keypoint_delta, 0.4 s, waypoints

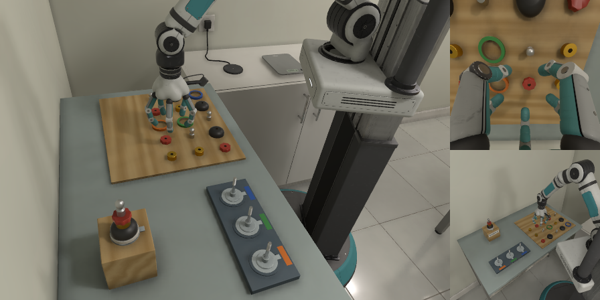R -116 584 835, 0 100 0, -56 0 -83, 82, tips 0 -49 147, 46 -15 146, 29 39 146, -29 40 147, -47 -15 147. Base. Camera 668, 5 64 77, 100 -8 0

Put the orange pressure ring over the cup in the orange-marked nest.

R458522555501500504496500497t500501500i499500500m500500500r500500500l500500500 B500500500
